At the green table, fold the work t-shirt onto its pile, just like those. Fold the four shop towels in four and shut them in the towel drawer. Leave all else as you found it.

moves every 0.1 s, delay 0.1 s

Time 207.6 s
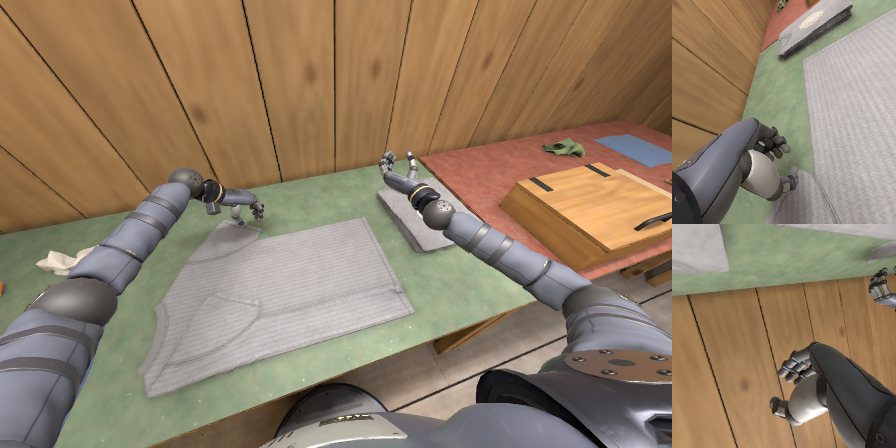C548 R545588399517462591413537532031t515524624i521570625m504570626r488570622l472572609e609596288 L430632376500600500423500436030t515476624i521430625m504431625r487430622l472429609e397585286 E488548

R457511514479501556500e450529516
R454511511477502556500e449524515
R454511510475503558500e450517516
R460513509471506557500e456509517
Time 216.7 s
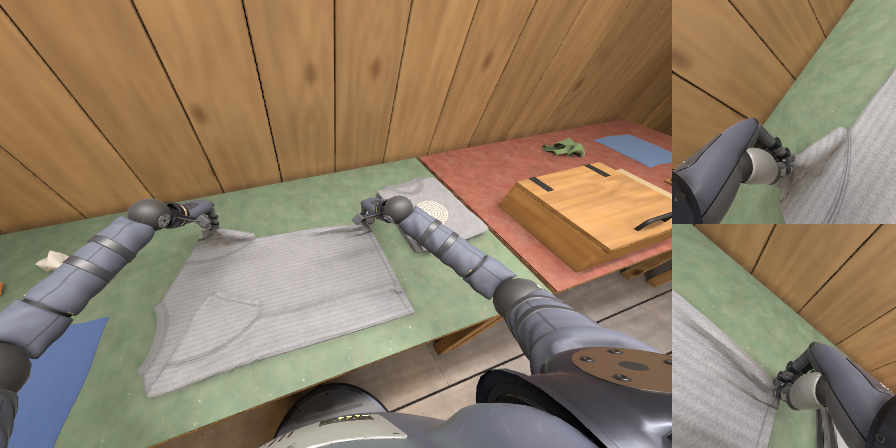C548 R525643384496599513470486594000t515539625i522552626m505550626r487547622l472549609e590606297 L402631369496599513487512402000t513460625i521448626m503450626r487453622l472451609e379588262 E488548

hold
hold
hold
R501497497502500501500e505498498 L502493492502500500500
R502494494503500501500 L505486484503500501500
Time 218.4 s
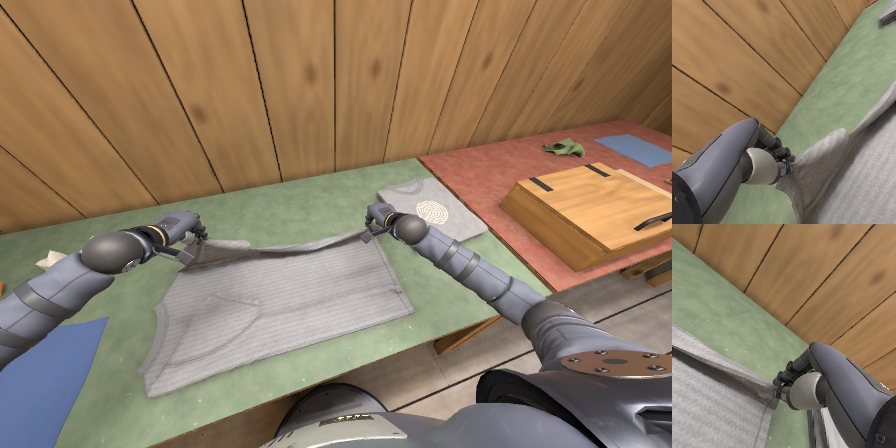C548 R528636374490594532472467590000t515539625i522552626m505550626r487547622l472549609e601608284 L410614343490594532485530406000t513460625i521448626m503450626r487453622l472451609e366581236 E488548

R503500489506500501500 L507502475506500502500
R503502490506500502500 L508505475505500502500
R503503490506500502500 L508508476505500501500
R504504490506500502500 L508510477505500501500
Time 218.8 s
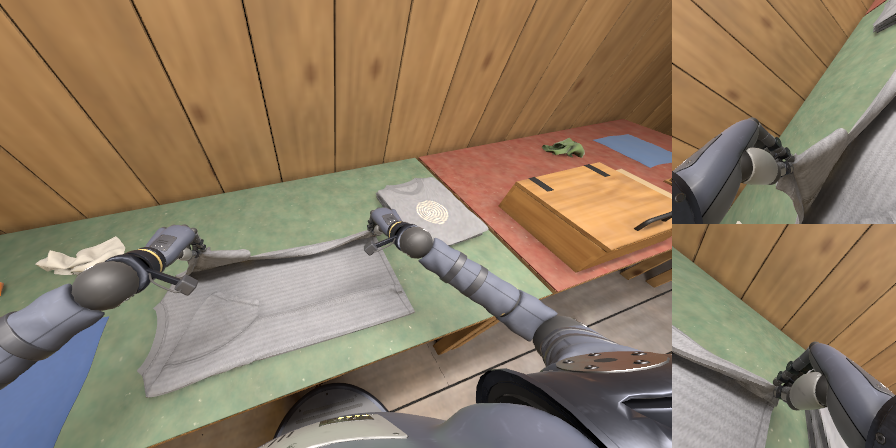C548 R528636370488591539472460587000t515539625i522552626m505550626r487547622l472549609e603609278 L412615333487591538485536408000t513460625i521448626m503450626r487453622l472451609e365578229 E488548

R503505490505500502500 L507512477506500502500
R503505490505500502500e503504484 L507513478506500502500
R503505491506500502500e502504483 L507514479505500502500
R503505491506500502500 L507515479505500502500
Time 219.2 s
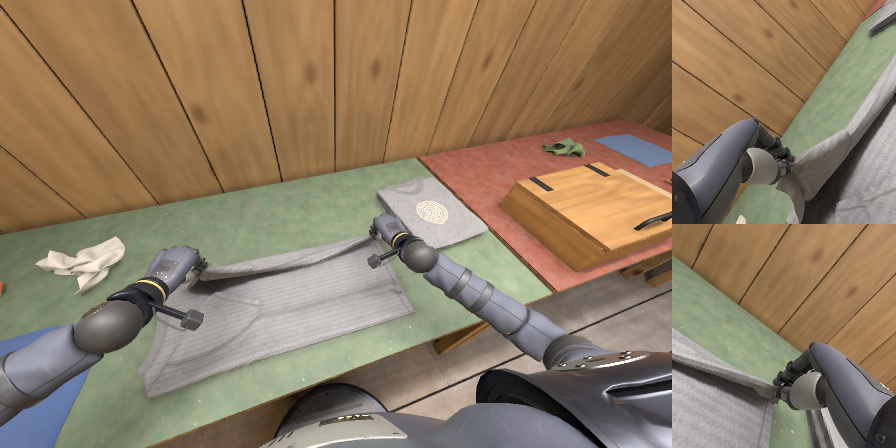C548 R530638367485588546474452584000t515540625i522552626m505550626r487547622l472549609e604611271 L415619324485588546484544412000t513460625i521448626m503450626r487453622l472451609e364577220 E488548

R502506492505500501500 L507515479505500502500
R502506492505500501500 L506516480505500502500
R502506493505500502500 L506517481505500501500
R502507493505500502500 L506518481505500501500
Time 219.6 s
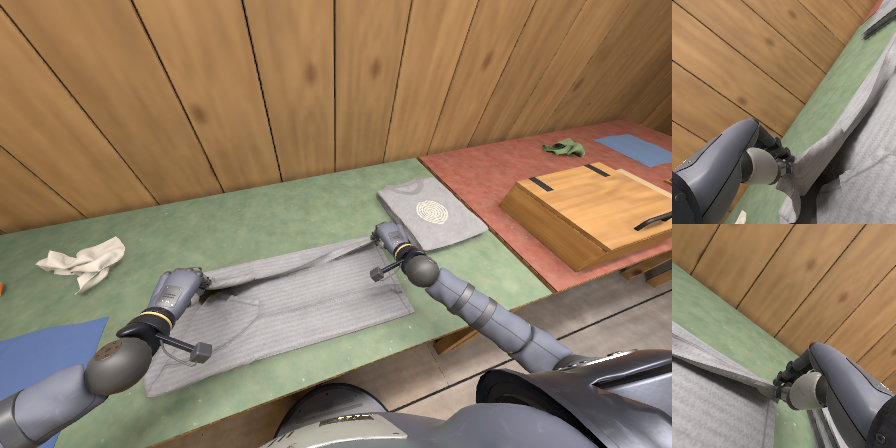C548 R531640363483583553475445579000t515540625i522552626m505550626r487547622l472549609e604614263 L418626316483583552483550415000t513460625i521448626m503450626r487453622l472451609e366579214 E488548

R502507493505500501500 L506519482505500502500
R502508493505500501500 L506519483505500502500
R502508494505500502500 L506520484504500502500e508511491
R502508495504500502500 L505521485504500502500
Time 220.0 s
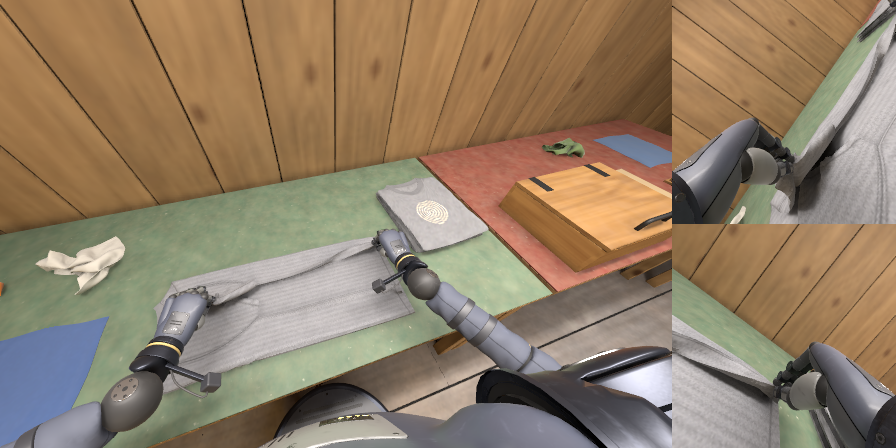C548 R531643361481579558476439575000t515540625i522552626m505550626r487547622l472549609e600618254 L420633308482579559481556419000t513460625i521448626m503450626r487453622l472451609e368583208 E488548

R502507496504500501500 L505519487504500501500
R501507496503500501500 L504517489503500501500
R501505497502501501500 L503513493502500501500
R501504498502501500500 L502509495
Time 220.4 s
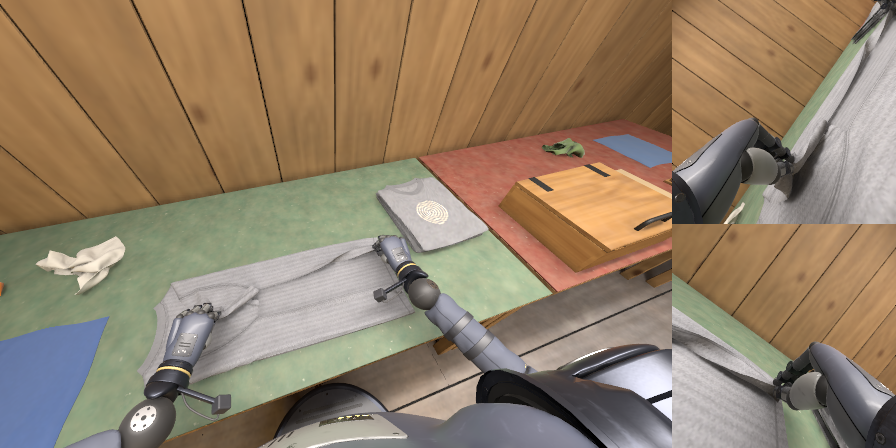C548 R532646359480575563477434572000t515540625i522552626m505550626r487547622l472549609e595621247 L423641303480575563480560422000t513459625i521448626m503450626r487453622l472451609e372587204 E488548

R500502499501500500500 L501505497501500500500
R500501500 L500502499
hold
hold
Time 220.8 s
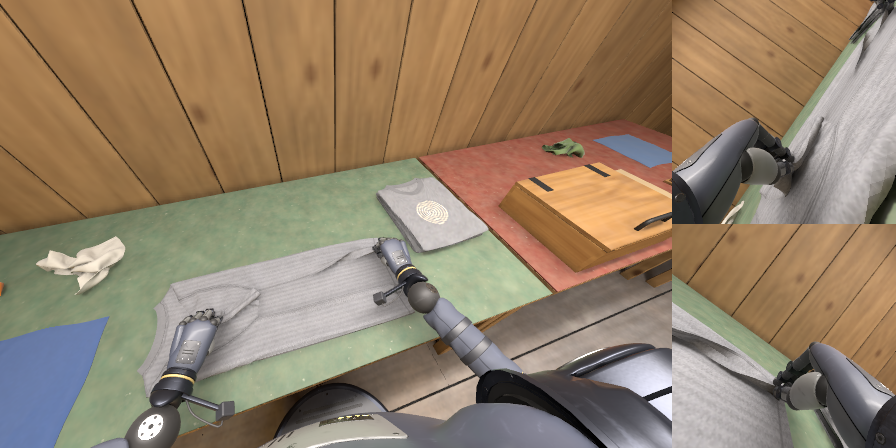C548 R532647358480574564478433571000t515540625i522552626m505550626r487547622l472549609e593622245 L423644301480574564480561423000t513459625i521448626m503450626r487453622l472451609e373589202 E488548

hold
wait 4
R500500499499500500500 L501500497498500499500
R500500498498500499500 L502501494496500499500
R501500498497500499500 L502501492495500499500
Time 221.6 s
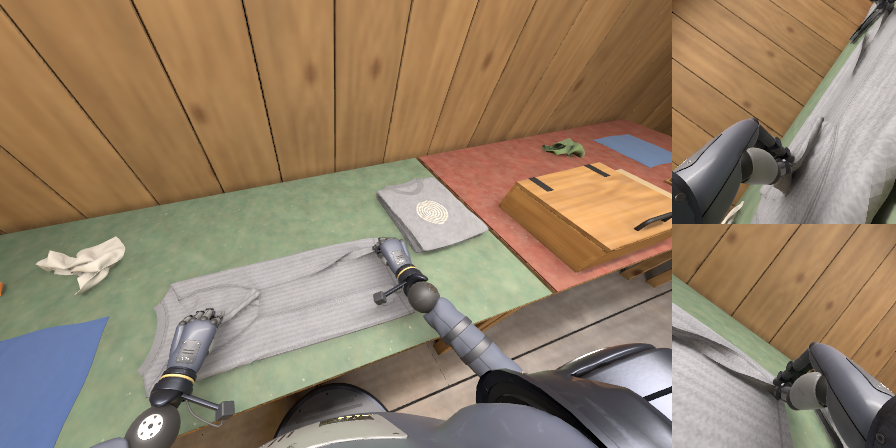C548 R532647358480575563478433571000t515540625i522552626m505550626r487547622l472549609e594622245 L423644301480575563480560423000t513459625i521448626m503450626r487453622l472451609e373588202 E488548

R501500499497500499500 L503501492496500499500
R501499499497500499500 L503501492496500498500
R500499498497500499500 L502501493496500498500
R500500499 L501500495497500499500
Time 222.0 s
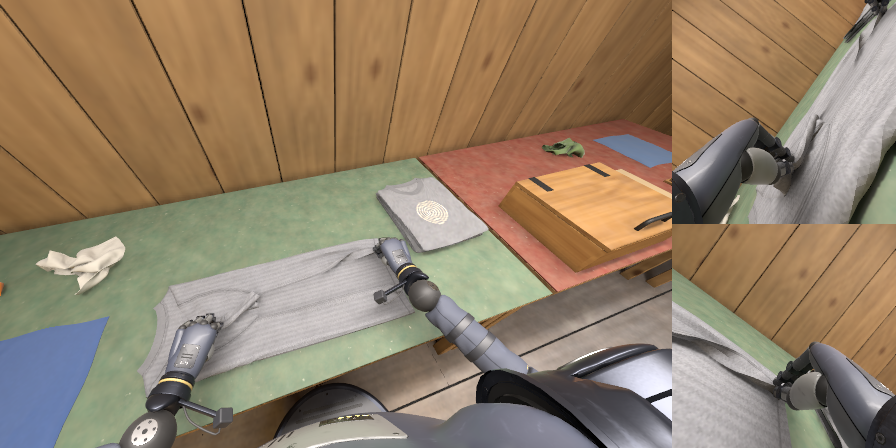C548 R533647357481578560477437574000t515540625i522552626m505550626r487547622l472549609e597620247 L424645297482579558482555419000t513459625i521448626m503450626r487453622l472451609e372586202 E488548

hold
hold
hold
hold
R500499500498500499500 L500500501498500500500
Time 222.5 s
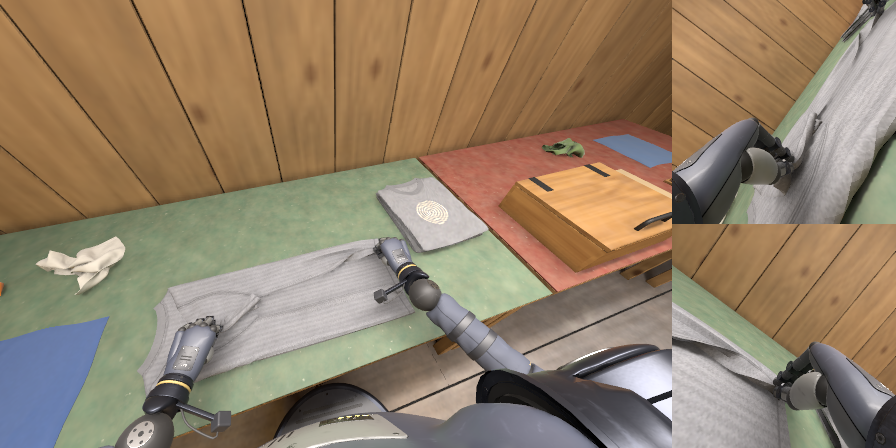C548 R533647357481579559477438575000t515540625i522552626m505550626r487547622l472549609e598619248 L425645296482581556482553417000t513459625i521448626m503450626r487453622l472451609e371585202 E488548

R500498500495500498500t503529486i497484493m499495496r500504500l499504501 L500499501495500499500t505472486i498516493m502506496r500496501l499497501
R500498501492500498500t501507495i499500498m499508499r499513501l498512501 L500498501493500498500t503493495i499499498m501492499r499486502l499488501
R501498501490500497500t500487499i500514499m499520501r499521500l499519501e519484527 L500498500491500497500t502514499i500486500m500480501r500481501l500481501
R501498501490500497500t501482500i501516500m501516501r500517500l501521500 L500498499490500497500t501518500i499482499m501485500r500482499l500484500
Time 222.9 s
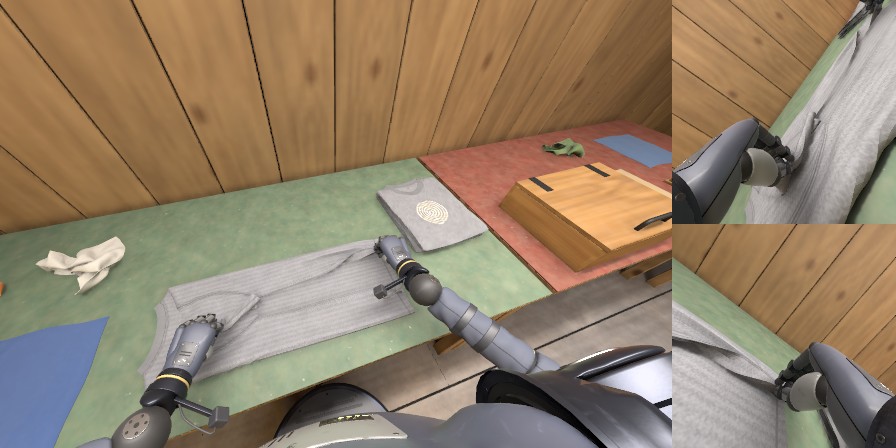C548 R533647357484585551475447581001t515540623i521556626m504557625r487558623l471560610e604614256 L425645296484586548483546413001t514459623i521444626m503442625r487441623l471440610e369583204 E488548

R501498500490500497500t501480501i500517499m501515500r501510499l502512499 L500498499490500497500t501521501i500482499m501487500r501489499l501492499
R501499499490500497500t500491500i500508499m500505499r501505499l502505499 L500498499490500496500t500510500i500492499m501495499r500494499l501494499
R501499498489499496500t500498500i500502499 L501499499490500496500t500502500i500498500m500498500
R500499499489499496500r500502500 L501499499489500497500i500502501
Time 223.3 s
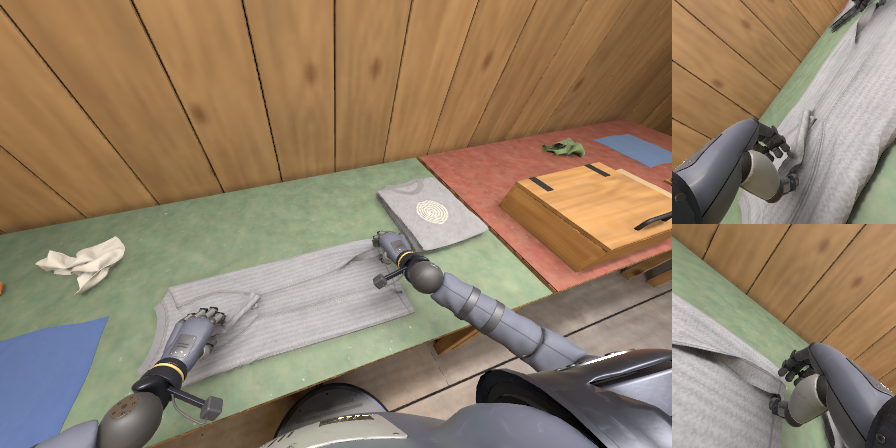C548 R533646356488591539473459587033t515522624i521571625m504570625r488569621l473572610e608610263 L425644295489592536485535407034t515478624i521429625m504430625r487430622l472430609e367580207 E488548

R501499500490500497500 L501499499489500497500
R501500499490500497500t500501500 L500500498490500496500i500501500l500499500
R501500498490500497500 L500501498490500496500
R501500499490500497500 L501502497490500497500
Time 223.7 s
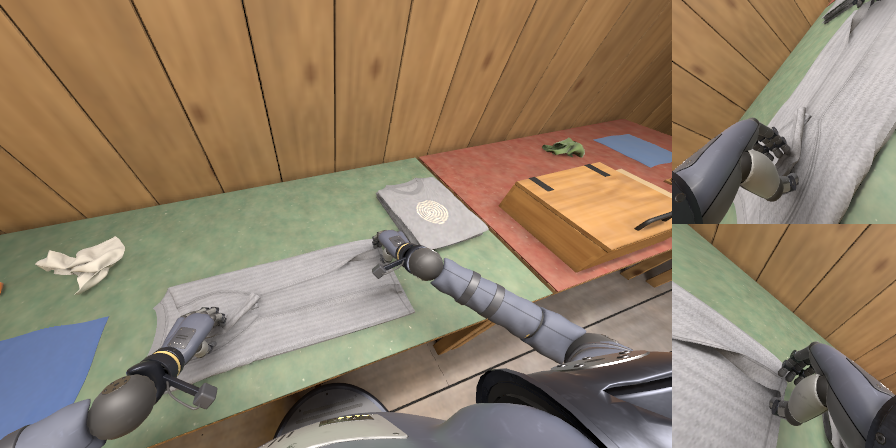C548 R534646355492597525471474592032t515523624i521570625m504570625r488570622l473572609e609606271 L425644294493597522487521403031t515477624i521430625m504430626r487430622l472428609e366577210 E488548

R501502498489500497500 L501503497490500497500
R502503498490500497500 L501504496490500497500
R502502496491500497500 L501503495490500497500
R502502494492500497500 L502502494489500497500
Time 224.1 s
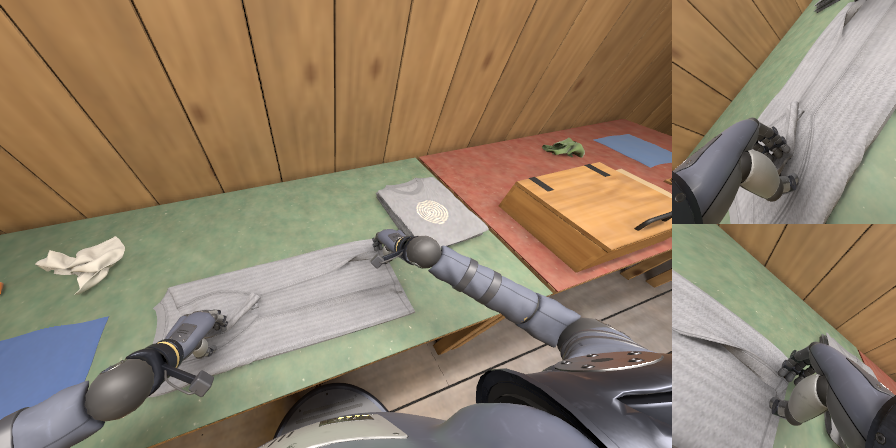C548 R535647354496599510470489595032t515524624i521570625m504570625r488570622l473572609e609604277 L426646292498600507487507401031t515477624i521430625m504430626r487430622l472428609e365576213 E488548

R503501493494500498500 L502501493489500497500
R504501490496500499500 L503500490489500496500
R505500486498500499500 L504500487490500496500
R505500483 L505499484490500497500
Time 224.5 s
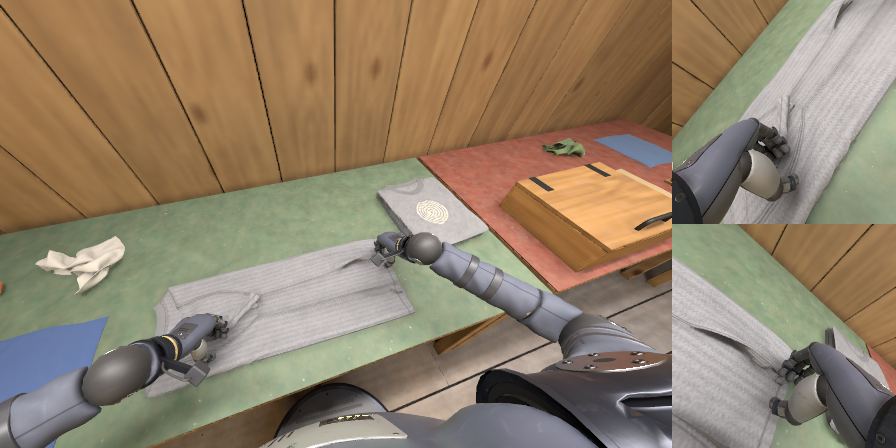C548 R536648350499600502470498595031t515524624i521570625m504570625r488570622l473572609e609603278 L427646287503600491487491401031t515477624i521430625m504430626r487430622l472428609e364575215 E488548

R506500481499500500500e511491492 L505498483490500497500
R506500481498500500500e511490492 L505497485491500497500
R505500482e510491492 L505497489491500497500
R504494486 L505492496492500497500
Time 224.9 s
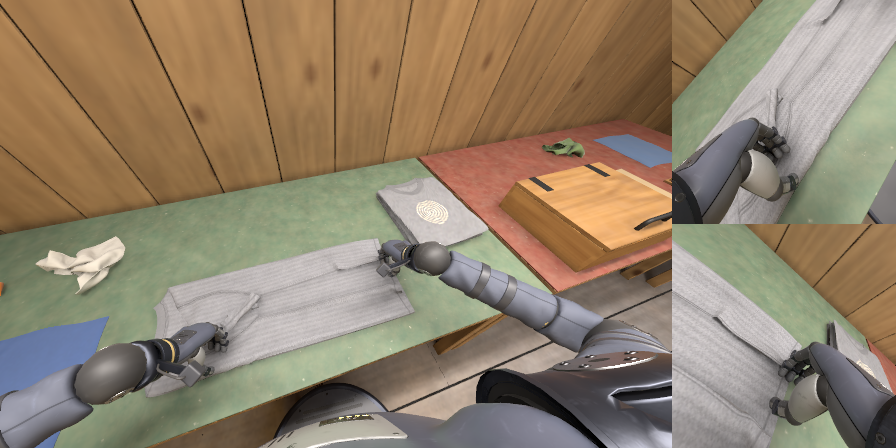C548 R539648342500600501470499595031t515524624i521570625m504570625r488570622l473572609e614600275 L430645281507597477487479403031t515477624i521430625m504430626r487430622l472428609e364573216 E488548

R503487490 L505487503493500498500
R502482494 L505484508495500499500
R502481497 L505484510497500499500
R501483499 L504486510
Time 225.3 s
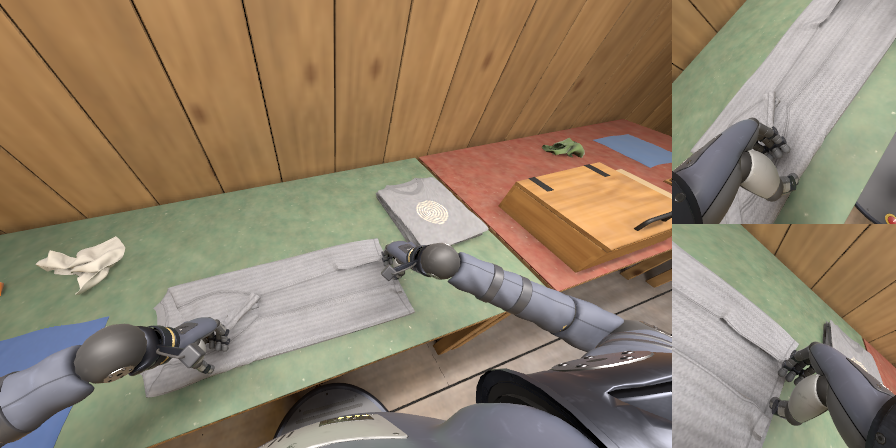C548 R540641338500600500470499595031t515524624i521570625m504570625r488570622l473572609e618595273 L432639282510594469486470406031t515477624i521430625m504430626r487430622l472428609e364576220 E488548

R500485499 L504488509499500500500
R500489499 L503491507
R500492500 L501494505
L500498503
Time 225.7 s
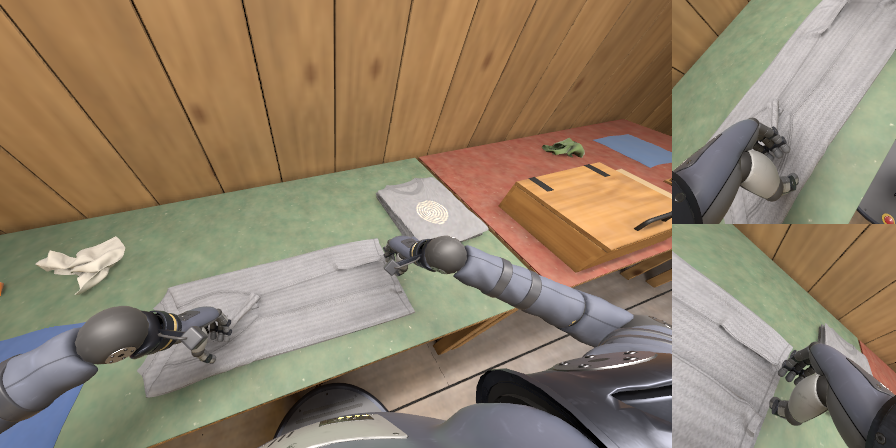C548 R540637338500600500470500595031t515524624i521570625m504570625r488570622l473572609e618593274 L433635285510594468486469406031t515477624i521430625m504430626r487430622l472428609e365578223 E488548

hold
hold
hold
B496500499
B484500494
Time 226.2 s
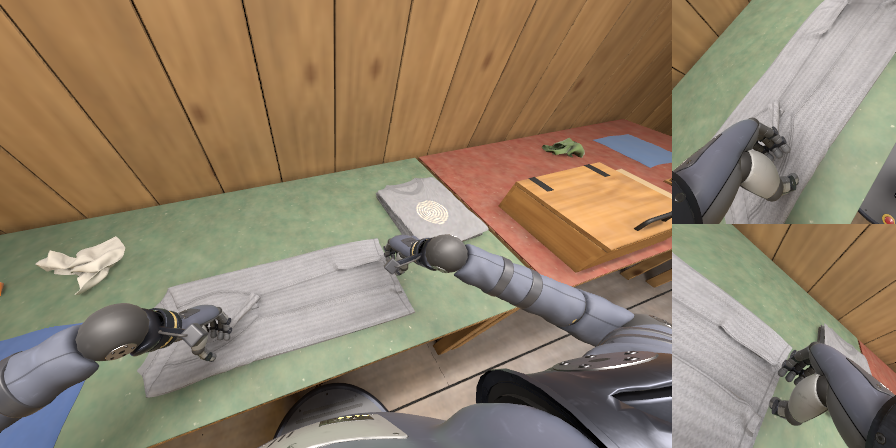C548 R540636338500600500470500595031t515524624i521570625m504570625r488570622l473572609e618593275 L433635286510594468486469406031t515477624i521430625m504430626r487430622l472428609e365579223 E488548

B471500489
B465500488
B471500491
B485500496
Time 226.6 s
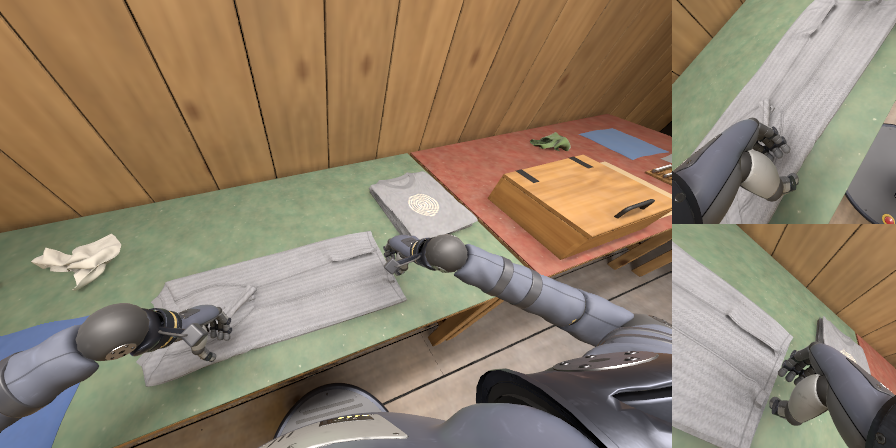C548 R540636338500600500470500595031t515524624i521570625m504570625r488570622l473572609e618593275 L433635285510594468486469406031t515477624i521430625m504430626r487430622l472428609e365579223 E488548

hold
hold
hold
hold
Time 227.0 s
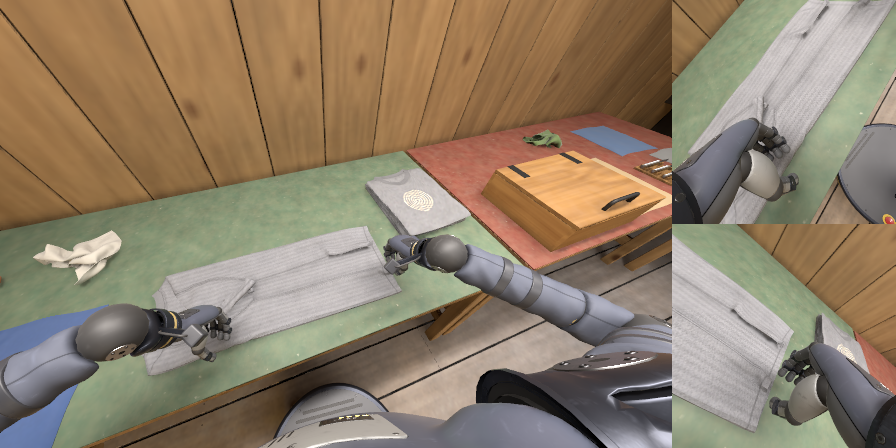C548 R540637337500600500470500595031t515524624i521570625m504570625r488570622l473572609e619593273 L433635285510594467486469406031t515477624i521430625m504430626r487430622l472428609e365579222 E488548

hold
hold
hold
L500500501
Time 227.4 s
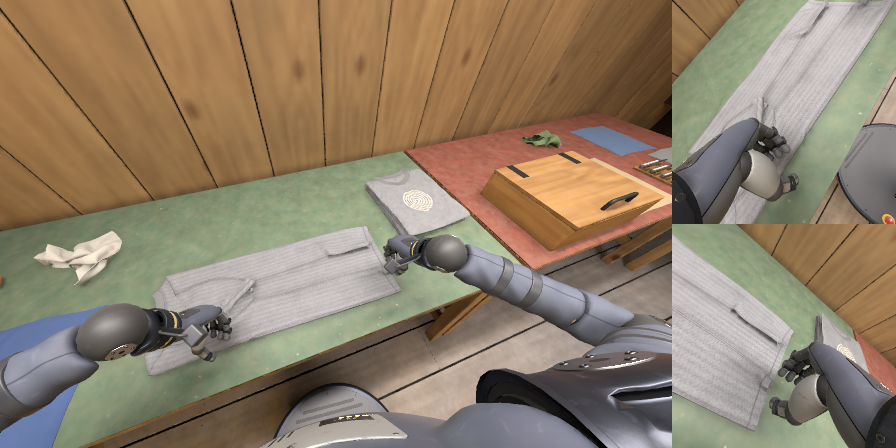C548 R540636338500600500470500595031t515524624i521570625m504570625r488570622l473572609e618593275 L433635286510594468486469406031t515477624i521430625m504430626r487430622l472428609e365579223 E488548

hold
hold
R500498500500497500500t500496500i500504500m500504500r500504500l500505500 L505498509501502501500t500504500i500495500m500495500r500495500l500495500
R500497500500493500500 L511496520503505502500
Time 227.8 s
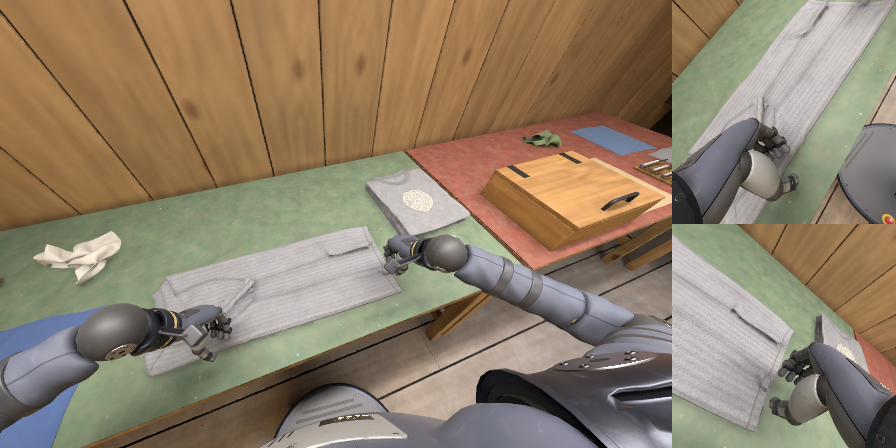C547 R540636338500600500470500595032t515524624i521570625m504570625r488570622l473572609e618593275 L433635286510594468486469406031t515477624i521430625m504430626r487430622l472428609e365580225 E488548

R500496501500489500500t500496500r500504500 L518493531505508503500
R501495500500487500500 L524491537506509503500i500499500l500499500
R501494499500485500500 L527490539506510503500
R501494499500485500500 L527491539506510503500
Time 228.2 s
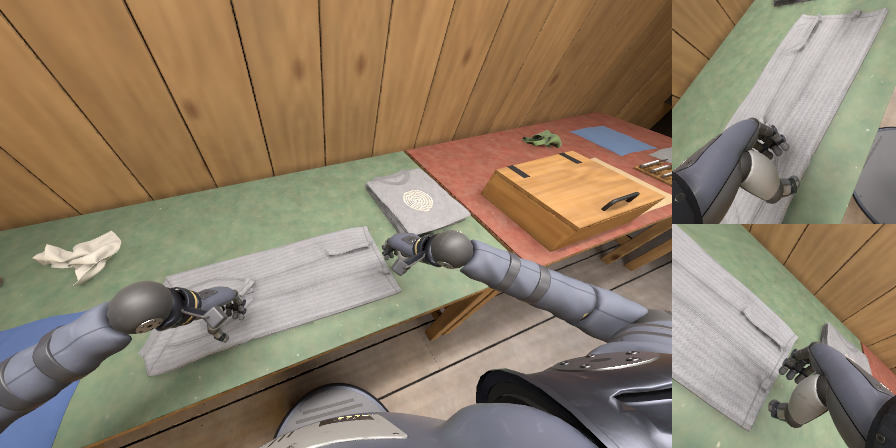C548 R540635338500600500457500590039t515520624i521574625m504574625r487575622l473577609e621589275 L440632297504596473477474406040t515480624i521426625m504426626r487425622l472423609e371590236 E488548

R500494499500485500500 L527491539507510502500
R500494499500485500500 L527492539507509502500
R500494498500486500500 L529492537506509501500
R501494498500486500500 L530492537505509501500
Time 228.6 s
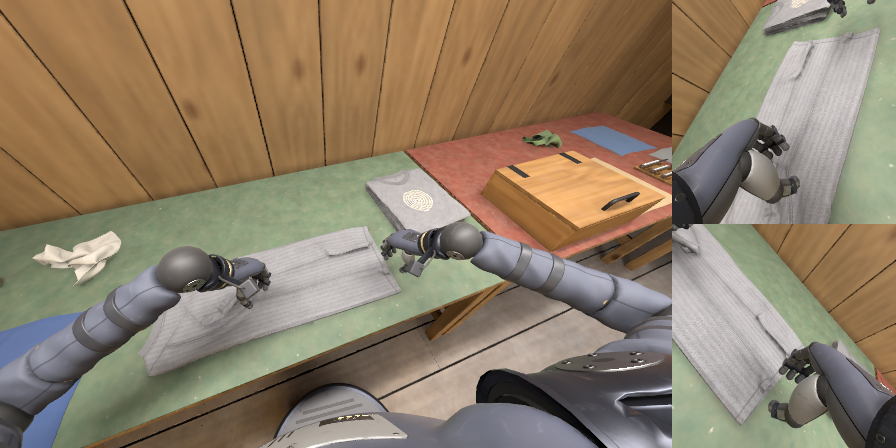C548 R540632337500600501438500578040t515519624i521574625m504574625r487575622l473577609e624582276 L451629314497598482465482408040t515480624i521426625m504425626r487425622l472423609e381598254 E488548

R500494498500485500500 L530493536505509500500
R500494498499485500500 L530494536505509499500
R500494498499485500500 L531494535504509499500
R500494498500485500500 L532493535504509498500
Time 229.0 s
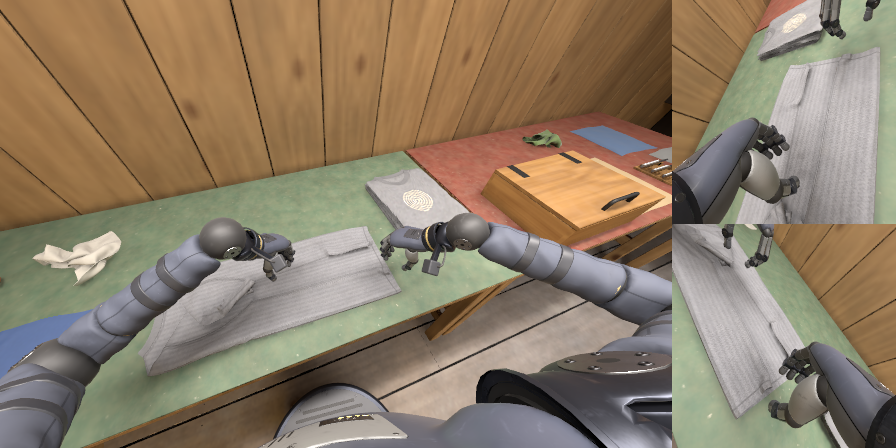C548 R540630336500600500422500563040t515519624i521574625m504574625r487575622l473577609e625578277 L464626330494599489453488413040t515480624i521426625m504425626r487425622l472423609e393600270 E488548

R500494496500485501500 L533494534504509498500
R500494495500485501500 L534494534503508498500
R500494495500486500500 L534494533503508498500
R499494495500486500500 L534495532503509497500
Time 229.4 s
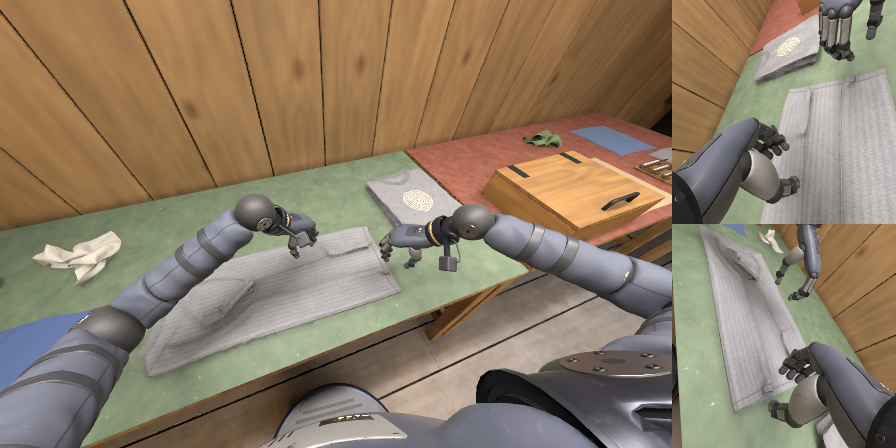C548 R540627335500600500410500544040t515519624i521574625m504574625r487575622l473577609e626575278 L478623345496600494441492419040t515480624i521426625m504425626r487425622l472423609e405598282 E488548

R499494494500485500500 L535495532503509497500
R499494494500485500500 L536495532503508498500
R498494493500486500500 L536496531503508498500
R498494493500486500500 L537497530502508498500
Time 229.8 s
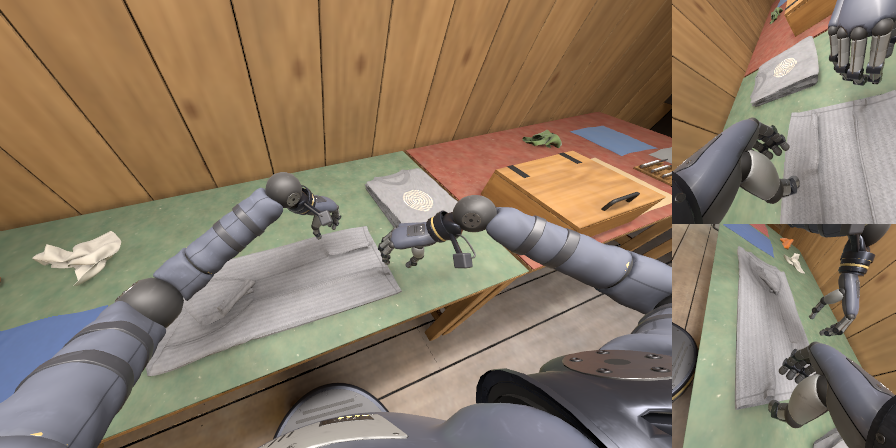C548 R540624333500600500403500524040t515519624i521574625m504574625r487575622l473577609e625575279 L493621359498600498431497427040t515480624i521426625m504425626r487425622l472423609e420594292 E488548

R498495494500486500500 L538497529501507499500e539479519
R497495494500487500500 L538498528501506499500e537471519
R497495495499489500500 L535500525501505499500e534467517
R496496495499490500500 L530501522501504499500e534469513
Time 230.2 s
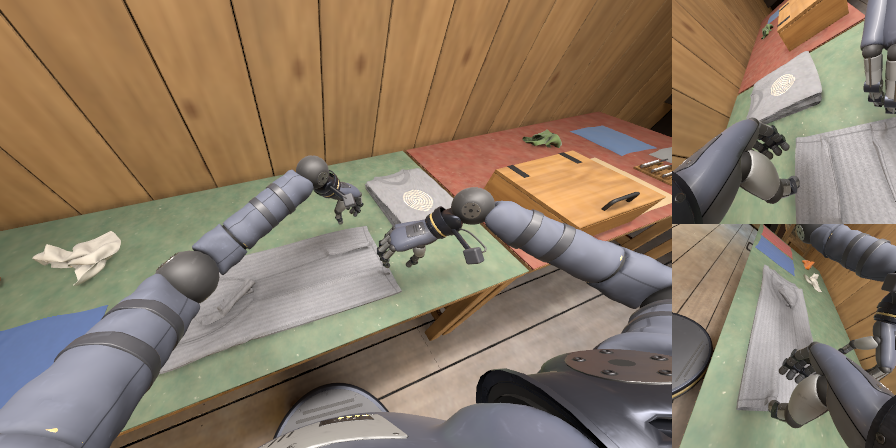C548 R538622330500600501400500502040t515519624i521574625m504574625r487575622l473577609e623577282 L511620373500600499423499436040t515480624i521426625m504425626r487425622l472423609e440581303 E488548

R497497496500493500500 L523501516501503499500e529476508
R497498497500495500500 L516501511e522483504
hold
L502500501501500500500
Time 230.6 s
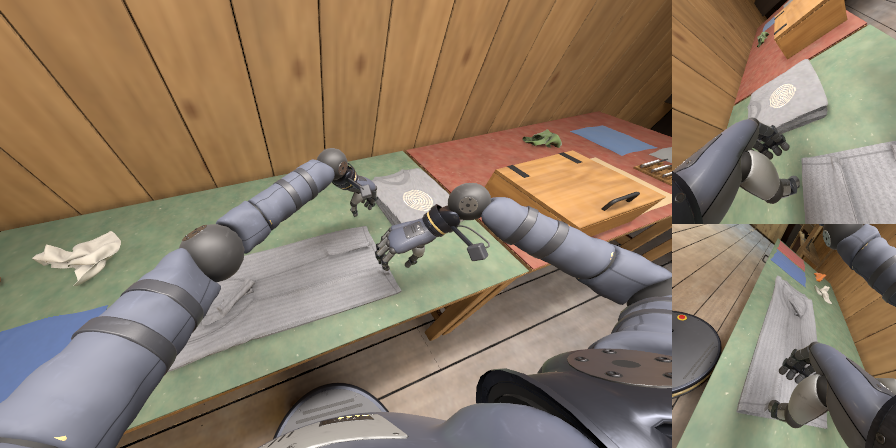C548 R537621328500600500400500493040t515519624i521574625m504574625r487575622l473577609e622578283 L520621379500600499421500439040t515480624i521426625m504425626r487425622l472423609e449573305 E488548

hold
L499500500
hold
hold
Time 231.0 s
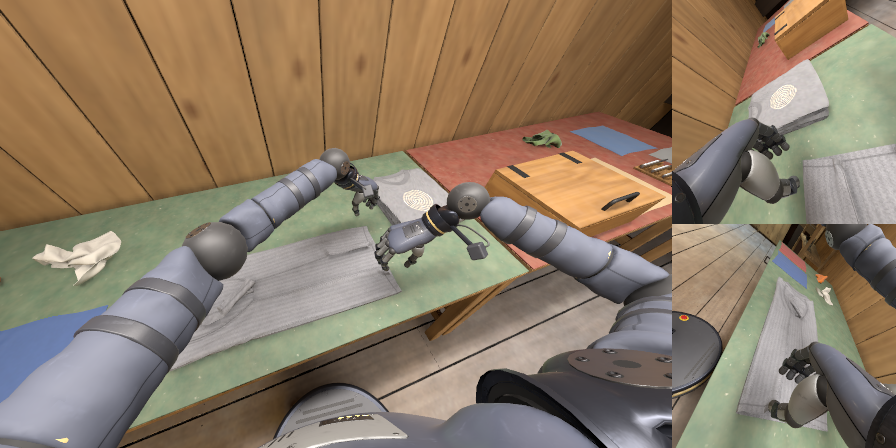C548 R537621328500600500400500492040t515519624i521574625m504574625r487575622l473577609e622579284 L521621379500600500421500439040t515480624i521426625m504425626r487425622l472423609e450573305 E488548

R500502500 L500502500
R500508500e500507500 L500508500e501507500
R500516500e500515500 L500516500e501515500
R500523500e500521500 L500523500e501521500
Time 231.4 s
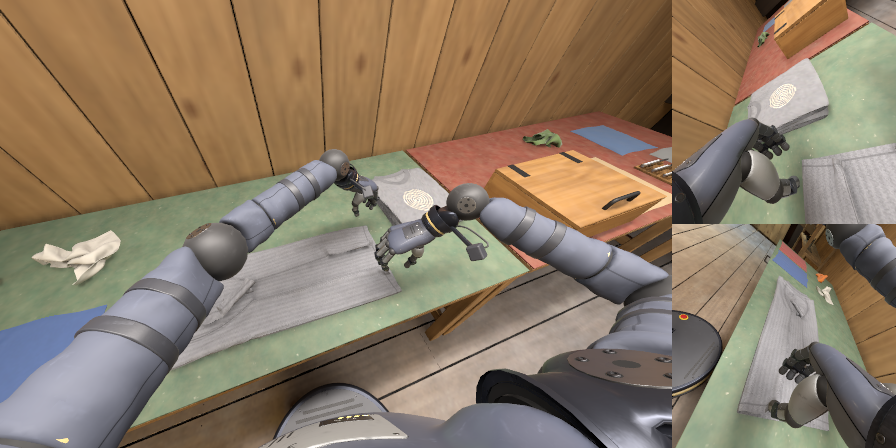C547 R537621328500600500400500492040t515519624i521574625m504574625r487575622l473577609e622578284 L521622379500600500421500439040t515480624i521426625m504425626r487425622l472423609e450572305 E488548

R500524500e500522500 L500524500e501522500
R499523499e500522500 L500523500e501522500
R499521499e500521500 L499521500e501521500
R500519500e500520500 L500519500e500519500
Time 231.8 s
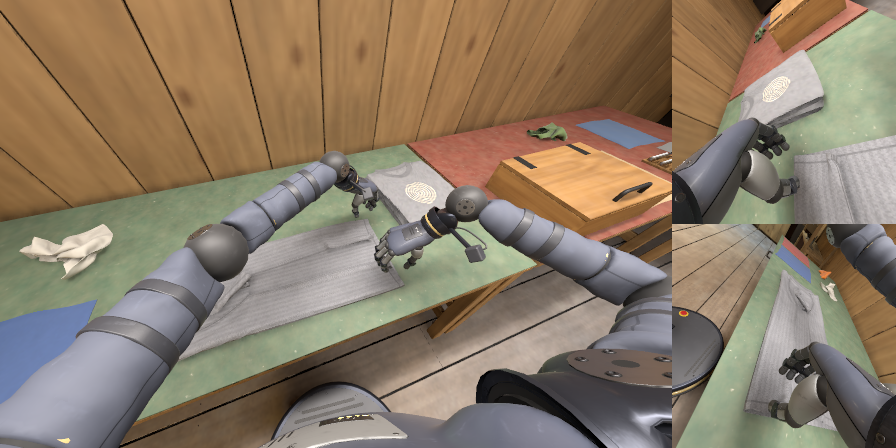C548 R537623328500600500400500492040t515519624i521574625m504574625r487575622l473577609e622579283 L521623379500600500421500439040t515480624i521426625m504425626r487425622l472423609e450574305 E488548

R500519500e500520500 L500519500e500519500
R500519500e500520500 L500519500e500520500
R500516500e500519501 L500516499e499519500
R500510500e501515501 L500509499e499514501
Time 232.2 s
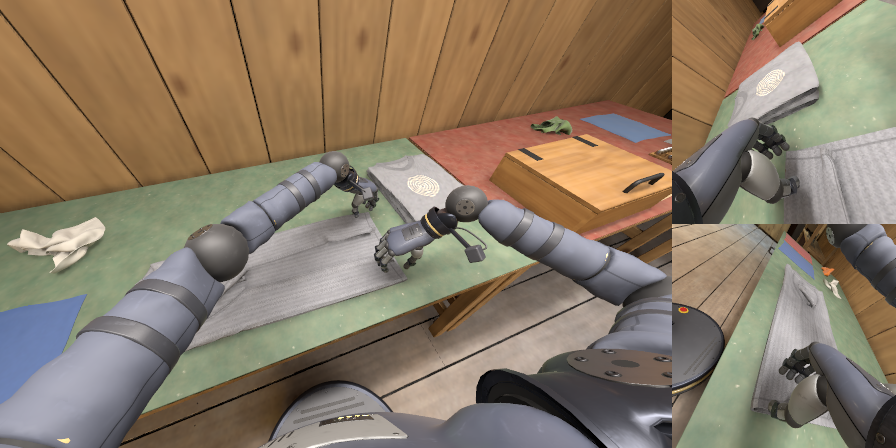C548 R537622328500600500400500492040t515519624i521574625m504574625r487575622l473577609e622579283 L521622379500600500421500439040t515480624i521426625m504425626r487425622l472423609e450574305 E488548

L499503500
hold
hold
hold
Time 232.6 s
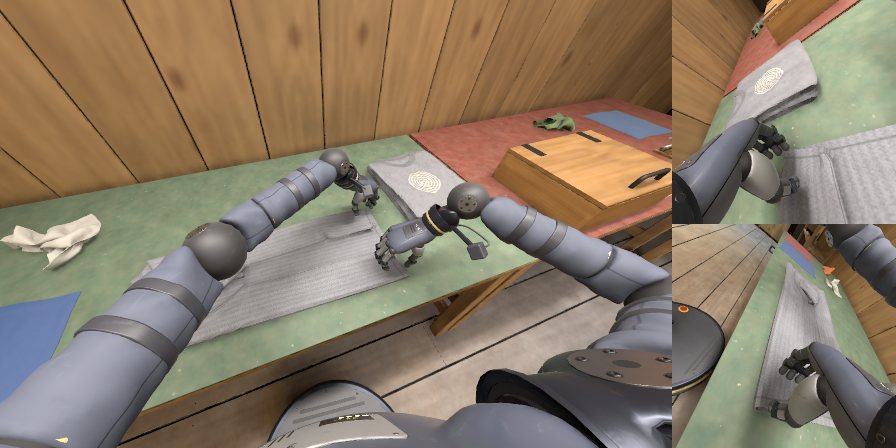C548 R537621328500600500400500492040t515519624i521574625m504574625r487575622l473577609e622579284 L520621379500600500421500439040t515480624i521426625m504425626r487425622l472423609e450573305 E488548

hold
R499503500 L500503500
R499506499 L500506500e501499501
R499510499 L500510500e501499501
R499512500 L499512500e500500501
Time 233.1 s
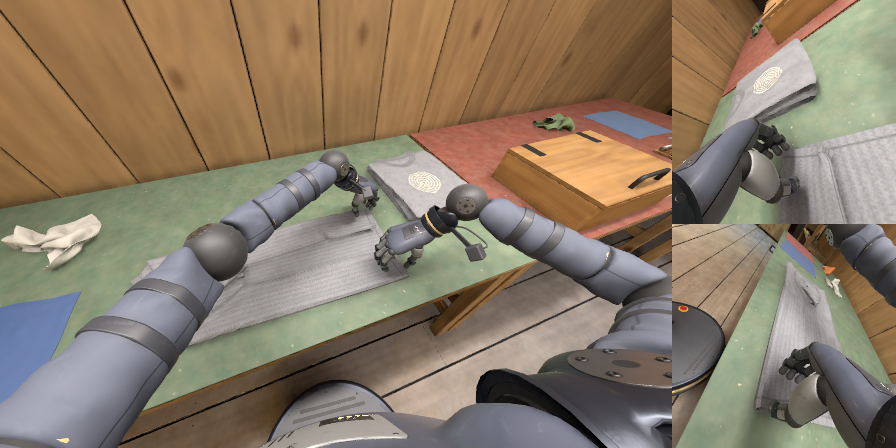C548 R537622328500600500400500492040t515519624i521574625m504574625r487575622l473577609e622579284 L521622379500600500421500439040t515480624i521426625m504425626r487425622l472423609e450573305 E488548

R499512500 L500512499e500502500
R499510500 L499510500499500500500e502501499
R499508500 L500508500e504499500
R499506500 L500506500e501499499
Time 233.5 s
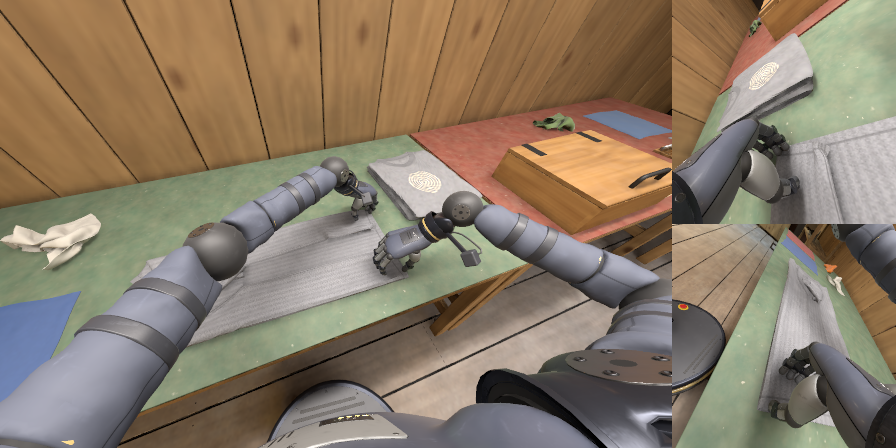C548 R537627328500600500400500492040t515519624i521574625m504574625r487575622l473577609e621581283 L520627379500600500421500439040t515480624i521426625m504425626r487425622l472423609e450573305 E488548

R500503500500500499500
R500503500
Ri500501501
hold
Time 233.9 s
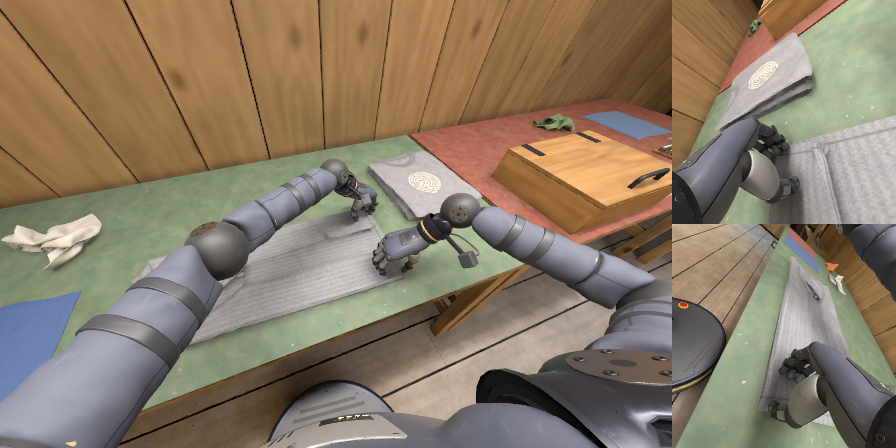C547 R537628329501600500400501492040t515519624i521574625m504574625r487575622l473577609e621581284 L521628380500600500421500439040t515480624i521426625m504426625r487425622l472423609e451573305 E488548

Rt500501500m500501501
hold
R500503500t500505500i500496500m500497500r500496500l500497500 Lt500496500i500504500m500504500r500504500l500504500
R499503500i500495500m500495500r500495500 L498503499t500495500m500505500r500505500l500505500
R498503500i500495500r500495500l500496500 L497503498t500495500i500504500m500505500r500505500l500505500e494498501
R497503500t500505500i500494500m500495500r500495500l500496500 L496504498t500495500i500505500m500505500r500505500l500505500e494497502
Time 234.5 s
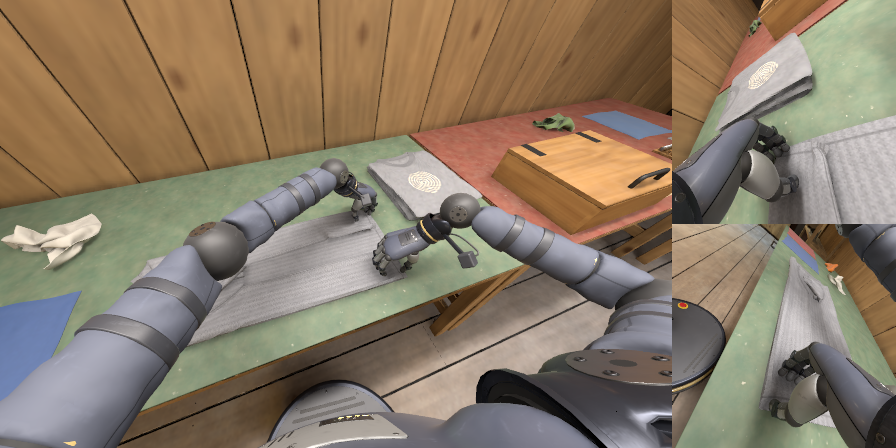C547 R536628329500600500400500492033t515521624i521570626m504570625r487570622l473574609e621582284 L520627379500600500421500439033t515477624i521429625m504430625r487429622l472427609e450572305 E488548

R497503500i500494500m500495500r500495500l500496500 L496504498t500495500m500505500r500505500l500505500e493497501
R497503500t500505500i500494500m500495500r500495500l500496500 L497503498i500505500m500505500r500505500l500505500
R497503500t500505500i500494500m500495500r500495500l500495500 L497504498t500495500i500505500m500505500r500505500l500505500
R497503500t500505500i500493500m500495500r500495500l500495500 L496504498t500495500i500505500m500505500r500505500l500505500
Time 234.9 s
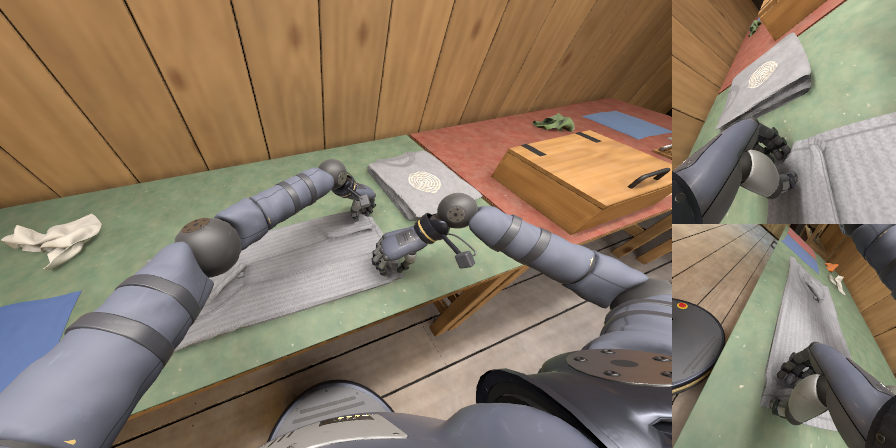C547 R535627328501600500400501492026t515524624i521565626m504565625r488565622l473569610e620582284 L519627379500600500421500439024t515473625i521433625m504435625r487434622l472433609e448571306 E488548

R497503500t501506500i500493500m500495500r500495500l500495500 L496504498t500495500i500505500m500505500r500505500l501506500
R497503500t501506500i500493499m500495500r500495500l500494500 L496504498t500495500i500505500m500505500r500505500l501506500
R497504500t501506500i500492499m500495500r500495500l500494500 L496504498t500495500i500505500m500505500r500505500l500506500
R497504500t500507499i500492499m500495500r500495500l500494500 L496504498t500495500i500506500m500505500r500505500l500505500
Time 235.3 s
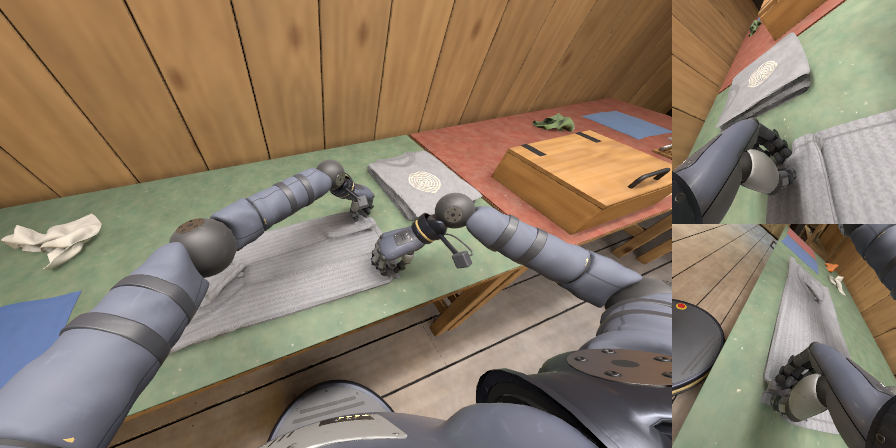C547 R534627328500600500400500492016t515528625i521559626m504559625r487559622l472562610e619583285 L518627378501600500421500439014t515468625i521438626m504440625r487441622l473440609e445572306 E488548

R497503500t500503500m500495500r500495500l500494500 L496504498t500494500i500506500m500505500r500505500l500505500
R497504500t500502499i500493499m500495500r500495500l500494500 L496504498t500494500i500507500m500505500r500505500l500505500
R497504500i500494499m500495500r500495500l500494500 L496504498t500494499i500508499m500506499r500506500l500505500
R497503499i500494499m500494500r500494500l500494500 Lt501493499i500509499m500506499r500506500l500506500
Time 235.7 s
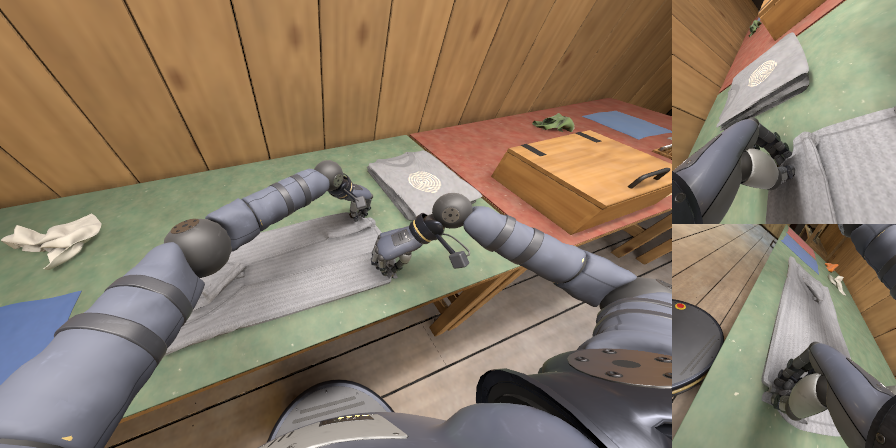C547 R532627328501600500400501492009t515528625i521552626m504554626r487553622l472555610e618584286 L517627377501600500421501439005t514464625i521442627m504445626r487447622l472446609e443572306 E488548

Rm500494500r500494500l500495499 Lt501492499i500506499m500506499r500506500
Rt501504500i500499500m500499500 Lt501496499i500503498m500506499
Rt502517496i499494498m501497498 Lt502483494i499512496m500505497
Rt504530490i498487494m501493496 Lt504469487i498518493m501509495
